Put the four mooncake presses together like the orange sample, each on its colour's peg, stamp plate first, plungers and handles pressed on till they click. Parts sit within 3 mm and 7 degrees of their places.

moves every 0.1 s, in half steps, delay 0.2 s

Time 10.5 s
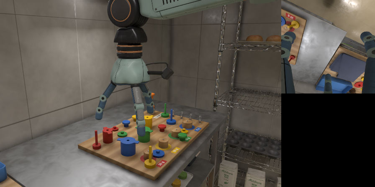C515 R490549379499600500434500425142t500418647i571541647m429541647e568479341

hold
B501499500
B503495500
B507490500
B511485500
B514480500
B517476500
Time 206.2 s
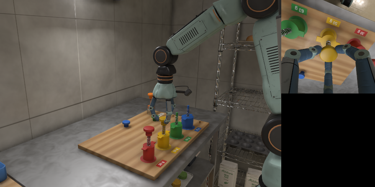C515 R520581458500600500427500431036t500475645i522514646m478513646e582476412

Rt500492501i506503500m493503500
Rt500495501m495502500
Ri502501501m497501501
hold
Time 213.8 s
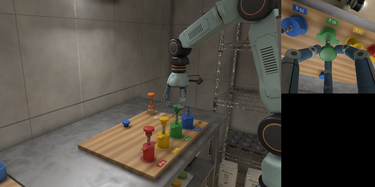C515 R538575482500600500427500431034t500475647i521513646m479513646e582477417

R500510500
R500510500
R500512500
R500510500
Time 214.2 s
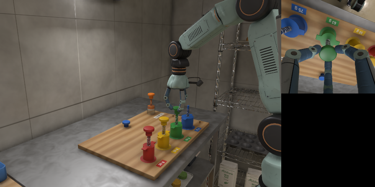C515 R538578482500600500427500431034t500475647i521513646m479513646e582477417

R500510500
R500508500
hold
R500502500
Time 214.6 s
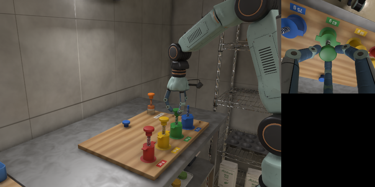C515 R538580482500600500427500431034t500475647i521513646m479513646e581477418

Ri482488490
hold
R500504500t500524488i472482482m529482482
R500508500t500534479i461476468m539476468
R500514500i460476467m540476467
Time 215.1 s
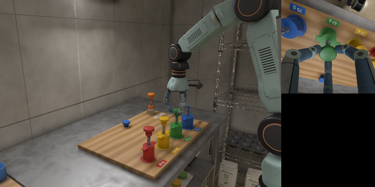C515 R538580482500600500427500431034t500475646i521513646m479513646e581478418

R500522500t500534479i460476467
R500526500
R500532500m540476467
R500534500
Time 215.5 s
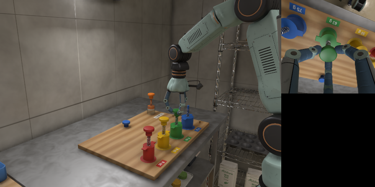C515 R538581482500600500427500431032t500476645i520513646m479513646e581478419

R500534498
R500528498
R500518500
R500510500
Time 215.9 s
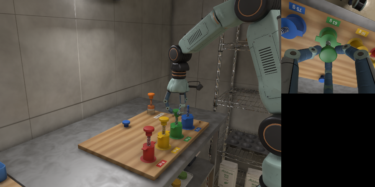C515 R538581482499600501427500431032t500476645i520513645m480513645e581478419

R500504500
R500502500
R500502500
hold
hold
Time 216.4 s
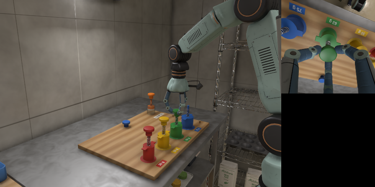C515 R538581482500600500427500431034t500475645i521513646m479513646e581478418

Rt500518492i477486487m523486487
Rt500499500i499500500m501500500
Rt500498500i501501500m499501500
R500502500t500496500i503502500m497502500
Rt500494500i506503500m494503500
Rt500492500i507504500m493503500
Rt500496501i506502501
Ri503501501m497501501
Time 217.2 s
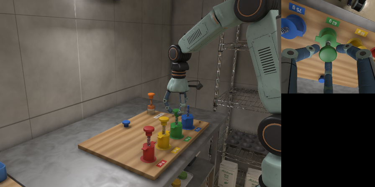C515 R538581482500600500427500431044t500470645i525515646m475515646e581478419

Rt500500501
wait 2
R500498500
R500492500
R500480500
R492466503
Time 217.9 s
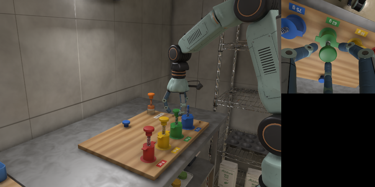C515 R538581482500600500427500431052t500466647i529517647m470517647e581478418

R481450509
R457452521
R429468534
R410490543
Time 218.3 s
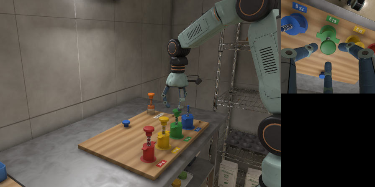C515 R536574483500600500427500431052t500466647i529517647m470517647e582477417

R400502547
R402512544
R404520544
R404528546
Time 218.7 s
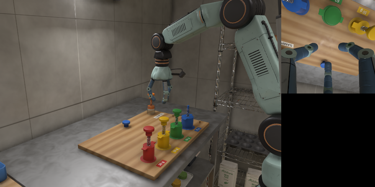C515 R518570491500600499427500431052t500466647i529517647m470517647e572483428

R406536544
R411546541
R415556540
R427568536
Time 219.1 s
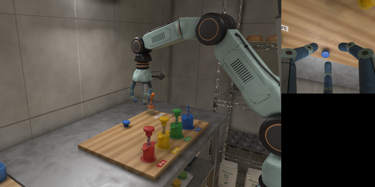C515 R497575500501600499427500431052t500466647i529517647m470517647e557497440

R444576527
R464570518
R483550509
R496530503
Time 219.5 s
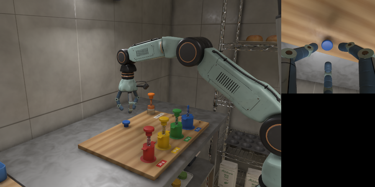C515 R481589507501600499427500431052t500466647i529517647m470517647e544516449

hold
R500502500
hold
hold
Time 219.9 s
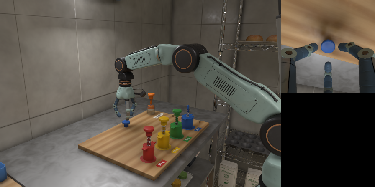C515 R479597508500600499427500431052t500466647i529517647m470517647e542520451

R500510500
R502520500
R500532500
R500534500
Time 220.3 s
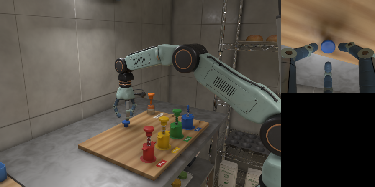C515 R479598508500600500427500431052t500466647i529517647m470517647e542520451

R500528500
R500518500
R500510500
hold
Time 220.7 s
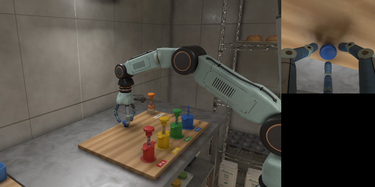C515 R479604508500600500427500431052t500466647i529517647m470517647e542521451

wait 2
Rt500505500i495497500m505497500
hold
Rt500505500i495497500m505497500
Rt500505500i495497500m505497500
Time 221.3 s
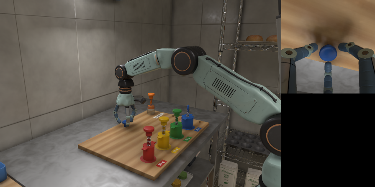C515 R479605508500600500427500431050t500467647i529517647m471517647e542522451

Rt500505500i495497500m505497500
Rt500505500i495497500m505497500
Rt500501500i497498499m502499499
Rt500507497i490494495m509495495
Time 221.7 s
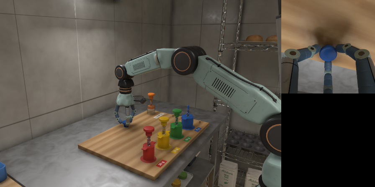C515 R479605508500600500427500431038t500473647i523513647m477513647e542522451

Rt500512494i483490491m516491491
Rt500516493i480488489m520489490
R500492500
R500478500
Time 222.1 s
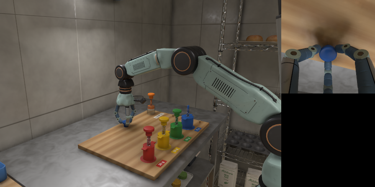C515 R479605508500600500427500431035t500474646i522513647m478512646e542522451

R508458499
R520434499
R538422500
R559422499
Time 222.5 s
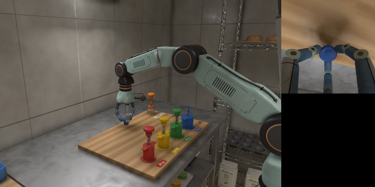C515 R479600508500600500427500431034t500475646i522512646m479512646e542520451

R575428498
R585436498
R593448497
R597456496
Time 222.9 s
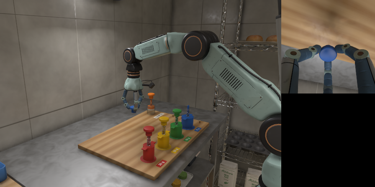C515 R491584508499600500427500431034t500475646i522512646m479512646e551506447

R599462498
R603470497
R603476497
R603480497
